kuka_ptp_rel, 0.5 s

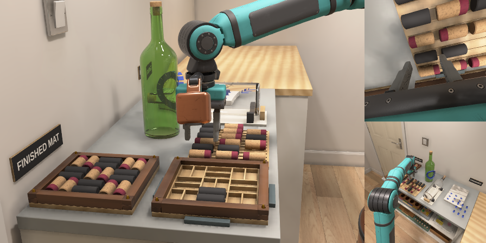R joints -40 21 84 0 75 -62, 676 516 54, 0 0 -100, -98 -20 0, 57. Camera 338 1398 405, 38 -87 -32, -92 -39 -3

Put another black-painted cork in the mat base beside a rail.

PTP_REL {A1 0.09, A2 0.23, A3 0.45, A4 0.00, A5 -0.60, A6 0.40}
